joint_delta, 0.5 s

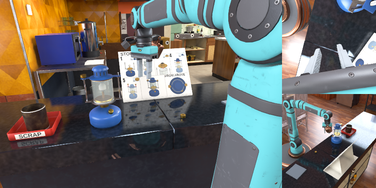R joints 14 -8 102 0 86 62, 557 -124 1015, 0 0 -100, 97 25 0, 38. Camera -83 282 1224, 80 -48 -36, -53 -85 -3

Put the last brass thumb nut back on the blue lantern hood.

R630491604498405033500
